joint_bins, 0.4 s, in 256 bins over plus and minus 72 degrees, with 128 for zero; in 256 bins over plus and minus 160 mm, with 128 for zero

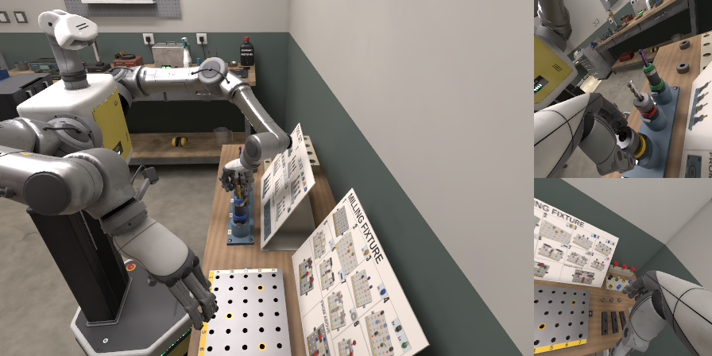R joints 45 133 -61 109 -82 44 -141, 413 -618 294, 0 0 -100, 81 -59 0, 104, tips 9 -10 133, 25 112 135, 7 113 135, -11 113 131. L joints 105 6 -112 56 -45 99 15, 516 -91 128, 1 1 -100, 74 -68 0, 49, tips 13 -18 134, 24 -83 136, 6 -83 135, -11 -84 132. Torso joints 688. Base. Camera 524 -953 735, 8 83 -55, 100 -10 0

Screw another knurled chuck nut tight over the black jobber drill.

128 128 128 128 128 128 128 255 128 128 128 128 128 128 128 128 128 128 128 128 120 147 131 144 153 95 194 120 128 128 128 128 128 128 128 128 128 128 128 128 128 128 128 128
